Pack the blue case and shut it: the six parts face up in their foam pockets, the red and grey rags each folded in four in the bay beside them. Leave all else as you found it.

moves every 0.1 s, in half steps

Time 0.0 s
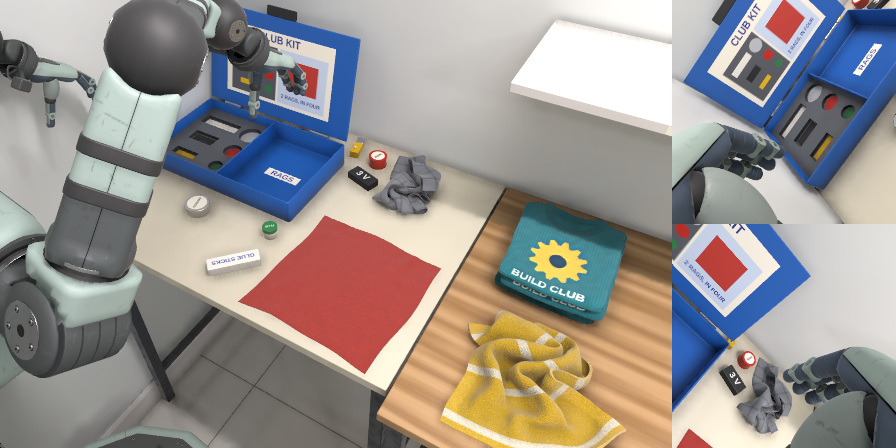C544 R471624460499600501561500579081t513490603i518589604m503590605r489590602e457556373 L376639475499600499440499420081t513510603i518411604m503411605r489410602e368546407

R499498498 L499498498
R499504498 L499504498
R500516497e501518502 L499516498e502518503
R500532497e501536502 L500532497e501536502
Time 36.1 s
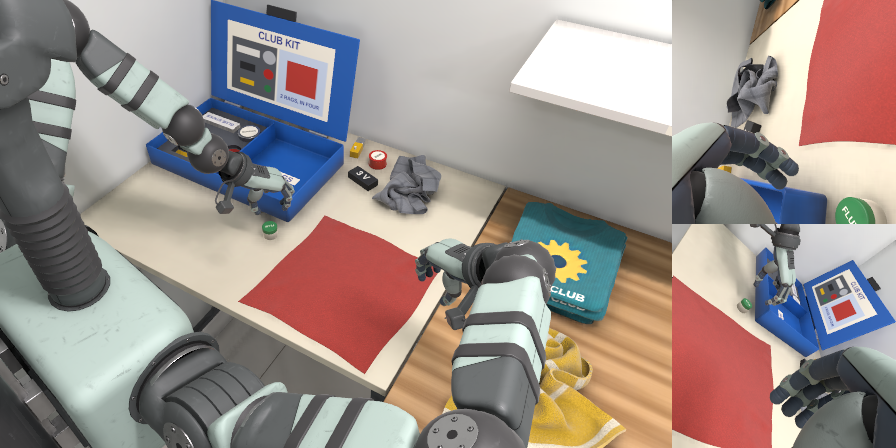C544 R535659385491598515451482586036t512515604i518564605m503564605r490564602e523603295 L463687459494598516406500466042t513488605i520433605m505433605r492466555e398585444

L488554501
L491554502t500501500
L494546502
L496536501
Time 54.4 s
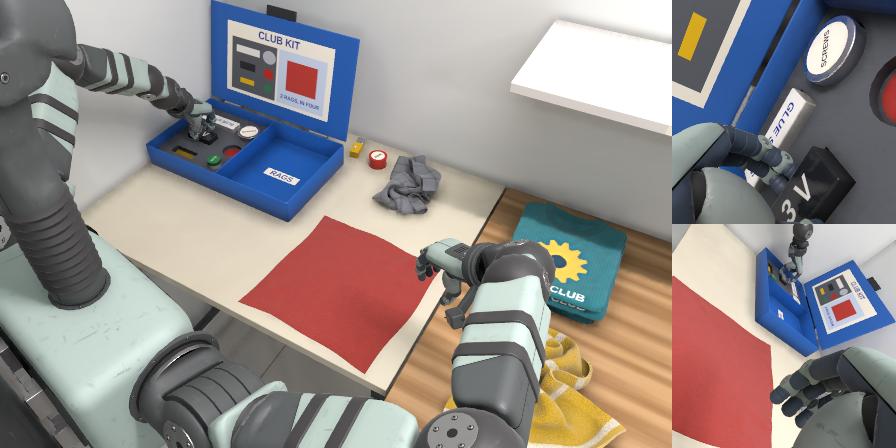C544 R535659386491598515451483586036t512515604i518564605m503564605r490564602e523603295 L415696537484598511449502414029t513482605i520441605m506441605r492464546e383606461

hold
hold
R497500500 Lt500490498i499505499m499504499
R494500499 Lt500497500i500501500m500501500
R494502499 L499496498t500501500i500499500m500499500
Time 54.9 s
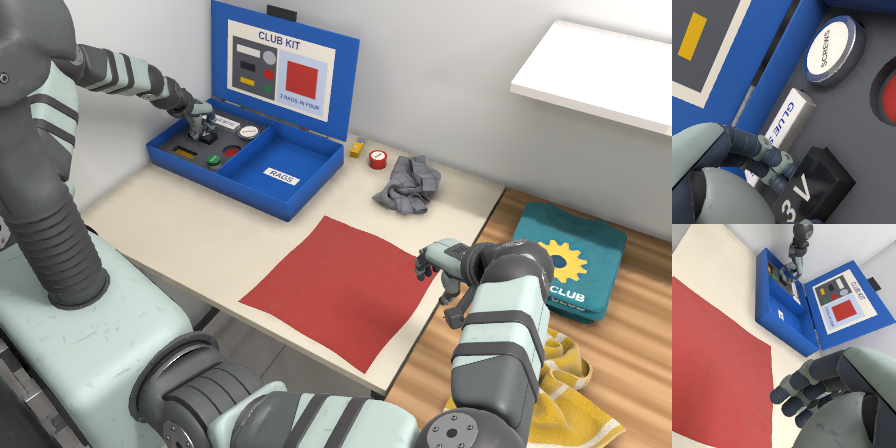C544 R535659386491598515451483586036t512515604i518564605m503564605r490564602e523603295 L415696537484598511449502414029t513482605i520441605m506440605r492464546e383606461

R494502499500498500500
R492502499 L499494498i500499500m500499500
R492502499 L499490498t500501500i500499500m500499500
R492502499 L499470498t500503500i500497500m500497500
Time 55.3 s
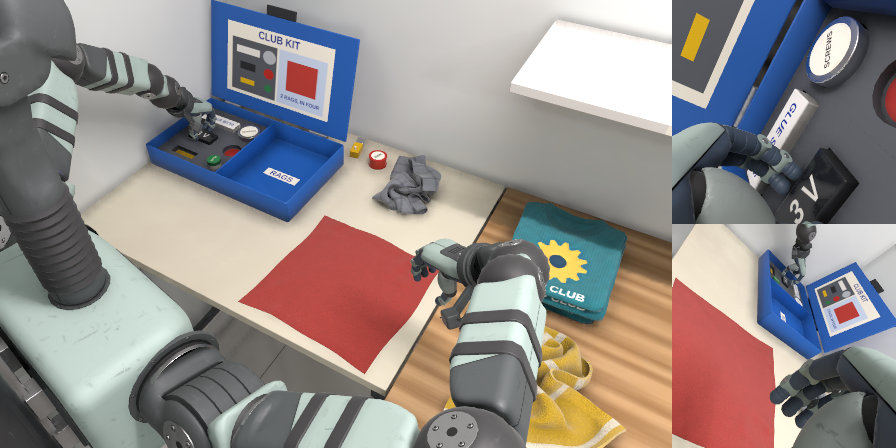C544 R534660386491598515451483585036t512515604i518564605m503564605r490564602e523603295 L415695537484598511449502414032t513484605i520439606m506439605r492464546e383605461

R490502500499498498500 L502446496t500505500i500494500m500494500r500501503
R490502500 L518426484499504498500r500502505
R490504500500498500500 L539424469499506498500r500502505
R487506500500498500500 L563446453497510500500r500501505
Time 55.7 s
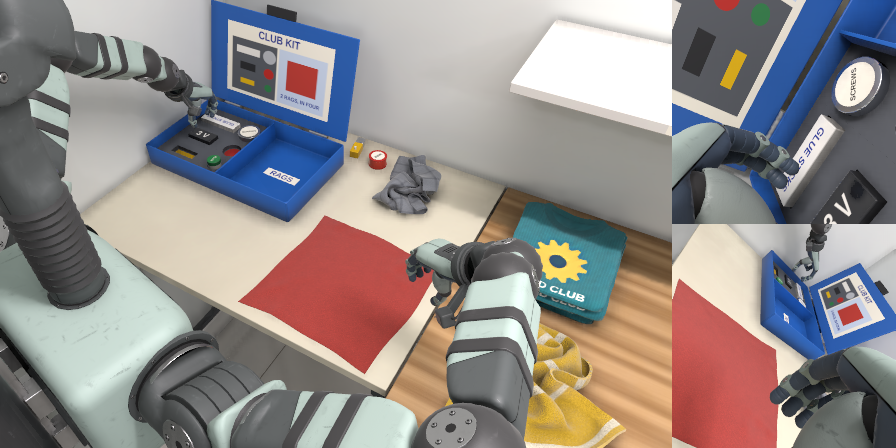C544 R532660387492599514449483585036t512515604i518564605m503564605r490564602e523602295 L418682535485598511448502415042t513488605i520433606m506433605r492466551e382597456

R487506500 L580474440496512498500r500500504
R488504501500498500500 L588492434495512497500e529484488
R487504503500498500500 L587494436496512495500
R484506502499496498500 L587492436498514497500r500500501
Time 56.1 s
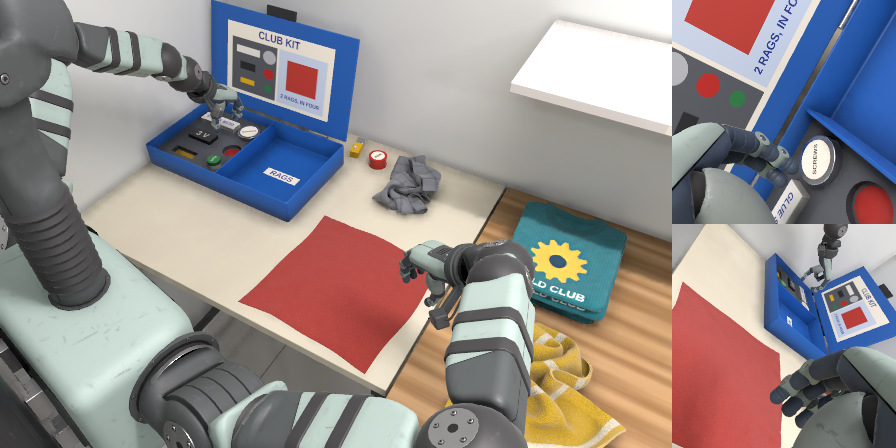C544 R529662387491599514448484584036t512515604i518564605m503564605r490564602e523602296 L436679522488599510441501420043t513488605i520433606m506433605r492466555e388593452

R484506502 L586492435498514497500
R486504501500498500500 L588494434495512497500
R486504501500498500500 L588494434495512497500
R486504501 L586494435495514497500
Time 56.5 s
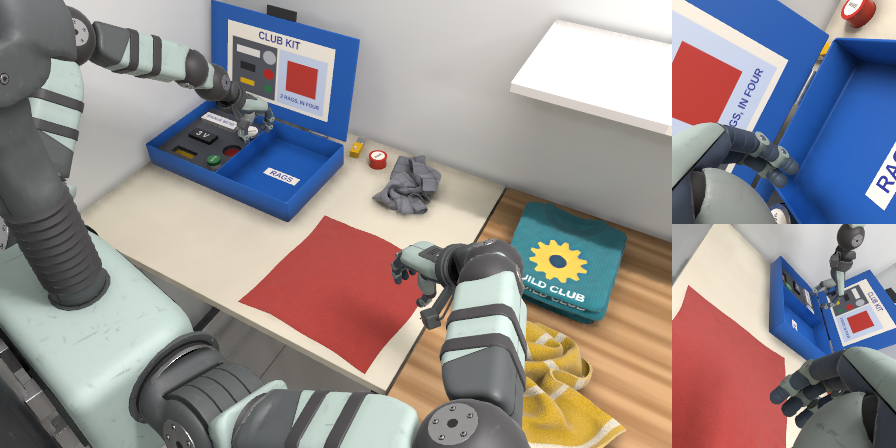C544 R527663388491599513447484583036t512515604i518564605m503564605r490564602e524602296 L455678509491599508433500426043t513488605i520433606m506433605r492466555e397590449

R485506504499496498500 L585494436496514495500
R487504503 L586494438498512497500
R487504503 L587494436498512497500
R488504501500498500500 L588494434496514495500
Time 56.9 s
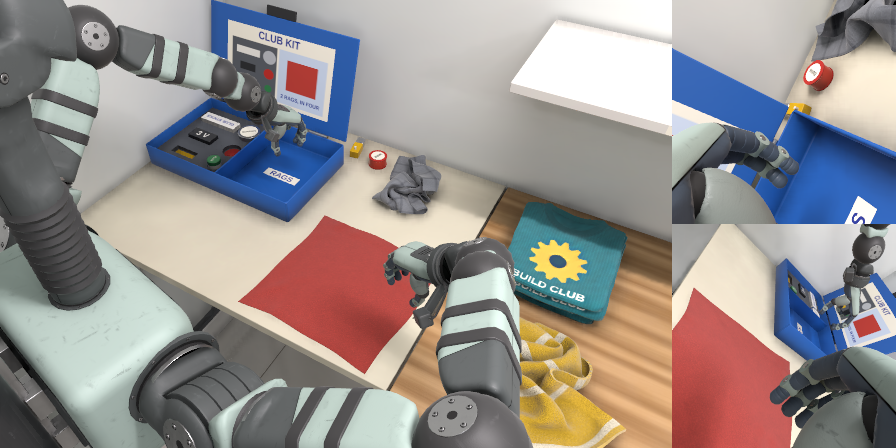C544 R524664389492599512445485582036t512515604i518564605m503564605r490564602e524602298 L473677496493600507427499432043t513488605i520433606m506433605r492466555e407589445

R488504501 L586492435496514495500
R488504501 L586492435498514497500
R488502501499498498500 L585494436496512498500
R490502500 L586494435495512497500
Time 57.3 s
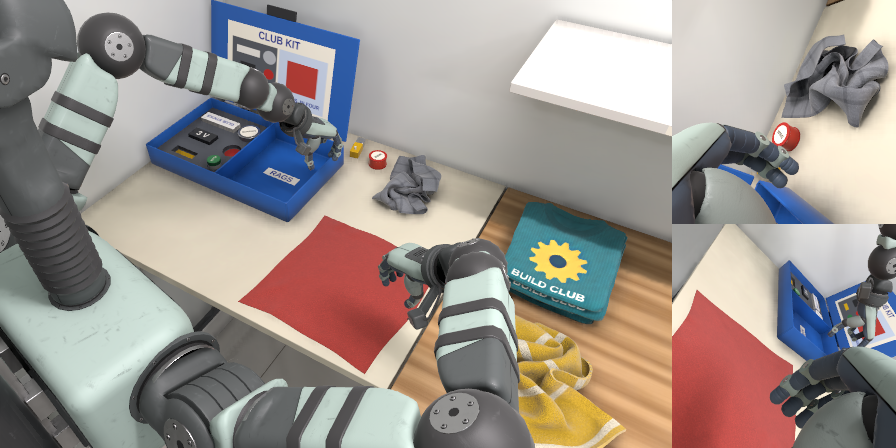C544 R522665389492599512444486581036t512515604i518564605m503564605r490564602e524601298 L492675482496600505420499439043t513488605i520433606m506433605r492466555e418590440

R490502500 L586494438496514495500
R491502502 L586494438496514495500
R491500502500498500500 L585494436498512497500
R493500501 L585492436498512497500
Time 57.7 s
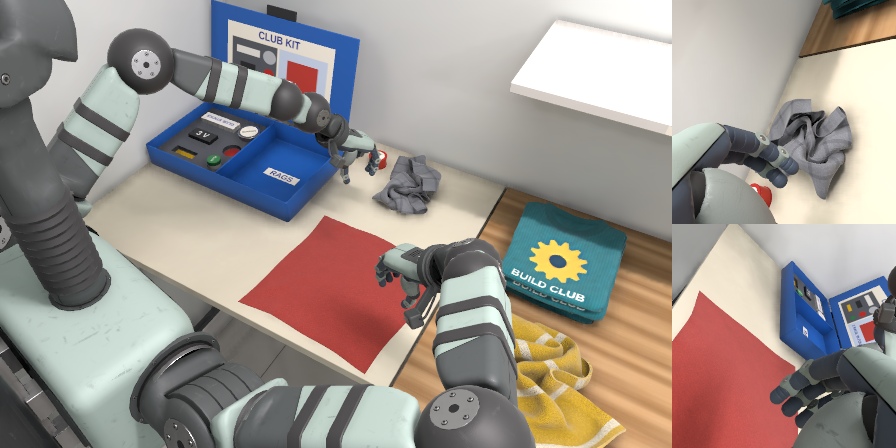C544 R521666390492599512443486581036t512515604i518564605m503564605r490564602e524601299 L510675469498600502415500447043t513488605i520433606m506433605r492466555e429594435

R493500501 L581494439496514495500
R493500501 L566494451498512497500
L546496464498508497500
L521496481
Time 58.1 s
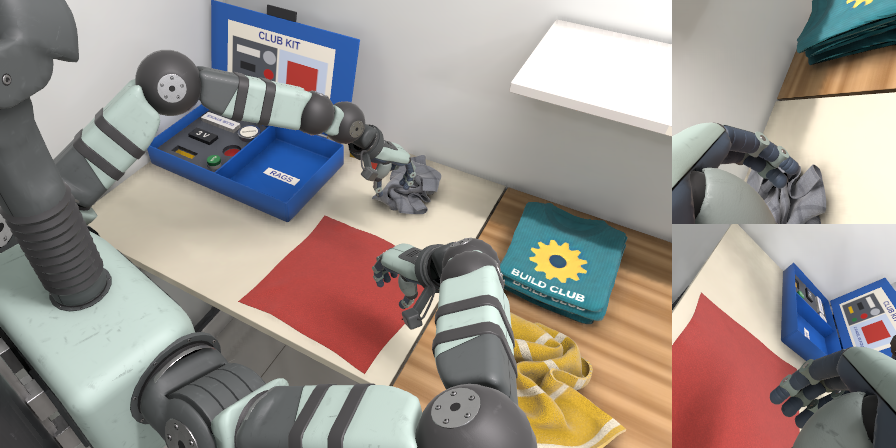C544 R520666390492599512443486581036t512515604i518564605m503564605r490564602e524601299 L525674458500600500411500454043t513488605i520433606m506433605r492466555e438599430

hold
hold
hold
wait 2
L496498501
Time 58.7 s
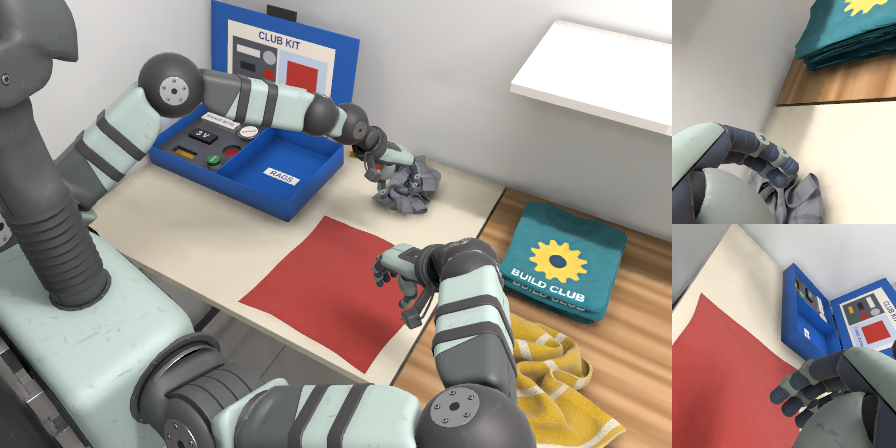C544 R520666390492599511443486581036t512515604i518564605m503564605r490564602e524601299 L526674458501600500411501454043t513488605i520433606m506433605r492466555e438599430

L494498502
hold
hold
hold
B503500502
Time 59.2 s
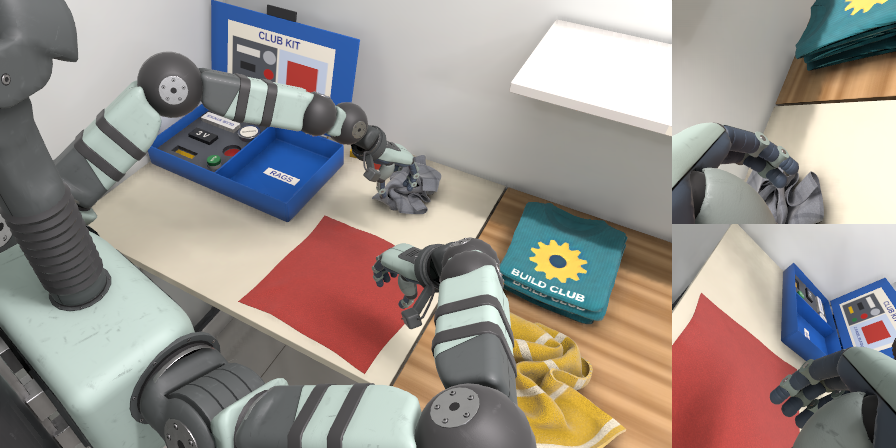C544 R520666390492599511443486581036t512515604i518564605m503564605r490564602e524601299 L526674458501600500411501454043t513488605i520433606m506433605r492466555e438599430

B510501507
B521503515
B533504522
B542505529
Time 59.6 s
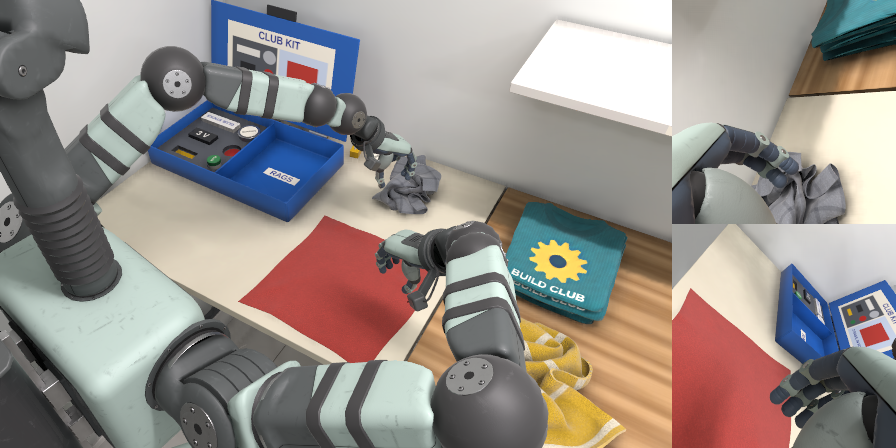C544 R523666399492599512440486578036t512515604i518564605m503564605r490564602e530601310 L525673468501600501413501451043t513488605i520433606m506433605r492466555e440599437

B548506533
B550507535
B551507535
B548506534
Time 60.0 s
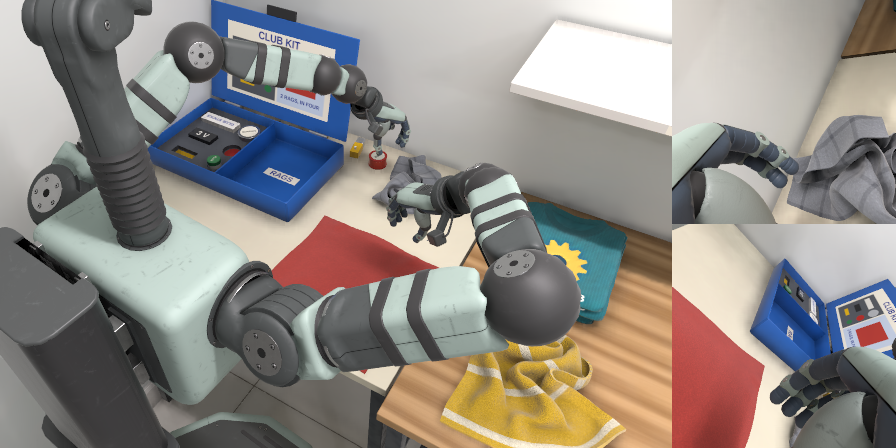C544 R529666428490599510432486572036t512515604i518564605m503564605r490564602e545601339 L525674496501600500418501443043t513488605i520433606m506433605r492466555e442599456

B542505530
B535505525
B525503518
B514502510
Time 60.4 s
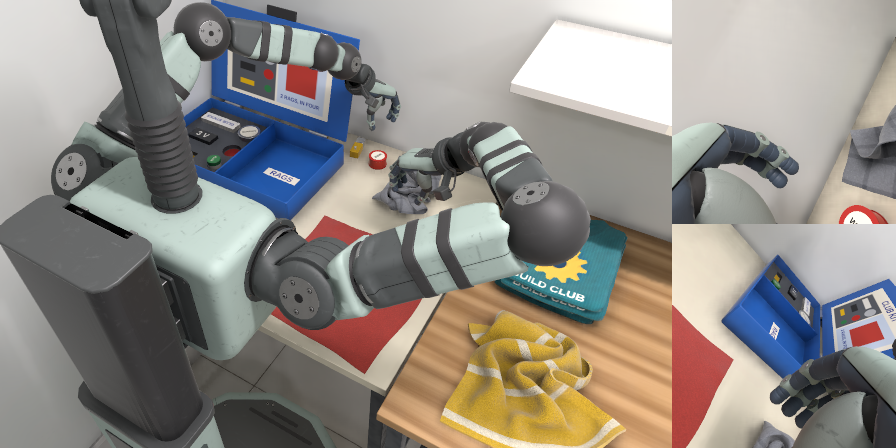C544 R531666449489599509427486567036t512515604i518564605m503564605r490564602e554601361 L522674517501600500423500437043t513488605i520433606m506433605r492466555e442599470

hold
hold
hold
hold
